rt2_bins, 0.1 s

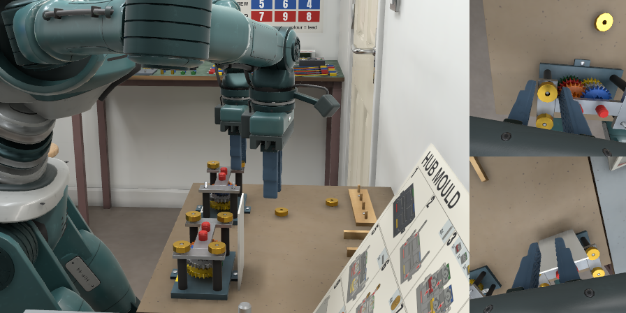R 370 -223 151, 0 0 -100, -29 -96 0, 21. L 345 132 86, 0 0 -100, -30 -96 0, 33. Base. Camera 248 -1188 485, 6 96 -28, 100 -7 -1

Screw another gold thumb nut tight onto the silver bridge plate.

0 128 128 128 128 128 128 207 128 128 128 128 128 173 179 128 128 128
